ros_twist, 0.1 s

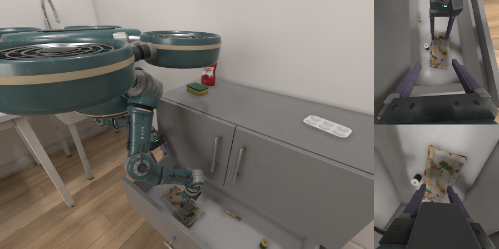R 81 -324 388, 11 27 -96, -99 0 -12, 55. L 102 -179 508, 0 -55 -84, -100 0 0, 79. Camera -300 -614 1114, 67 51 -54, 62 -79 1

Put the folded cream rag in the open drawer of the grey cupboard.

right_twist: {linear: {x: 0.056, y: 0.178, z: -0.031}, angular: {x: -0.10, y: -0.07, z: -0.04}}
right_gripper: {position: 0.043}
left_twist: {linear: {x: -0.001, y: 0.187, z: -0.029}, angular: {x: 0.00, y: 0.00, z: 0.00}}
left_gripper: {position: 0.079}
